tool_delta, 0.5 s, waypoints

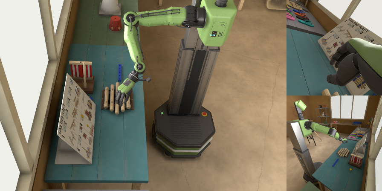R -3 1349 1223, -16 94 -29, -63 -32 -71, 26, tips 15 26 125, 24 67 125, 6 68 125, -10 40 67. Base. Camera 1482, 6 72 69, 100 -8 0

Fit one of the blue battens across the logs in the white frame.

R434524540511494462501t500500499i500500500m500500500r500500500 B500500500
